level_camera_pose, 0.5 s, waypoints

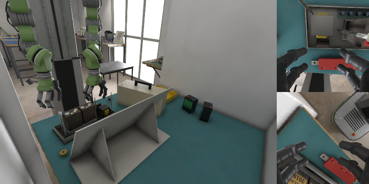R -434 403 602, -1 100 0, -9 0 100, 60, tips 18 -37 138, 18 38 138, -18 38 139, -18 -38 139. L -224 400 688, 0 100 0, -64 0 -77, 63, tips 18 40 146, 18 -39 146, -18 -40 146, -18 40 146. Base. Camera 494, 3 45 89, 100 -7 0
R391601401499600500491500600060t500500500i500500500m500500500r500500500 L444600422500600500436500423063t500500500i500500500m500500500r500500500 B500500500

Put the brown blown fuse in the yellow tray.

R391601401499600500491500600059t500501500i500499500 L444604422500600500436500423047t500490500i500510500m500510500r500490500
